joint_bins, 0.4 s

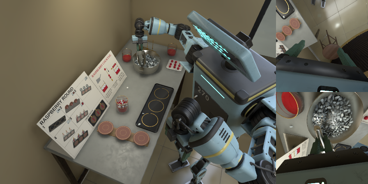R joints 122 119 -101 89 -88 100 80, 160 -695 1021, 6 19 -98, -95 31 0, 15. L joints 114 35 -70 95 104 -115 65, 440 180 1249, 0 0 -100, 1 100 0, 110. Torso joints 501. Base. Camera 748 464 1970, -30 -61 -74, -90 44 1

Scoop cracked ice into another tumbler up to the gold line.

105 141 154 124 111 127 104 0 129 128 129 128 129 127 128 255 127 128 128 128
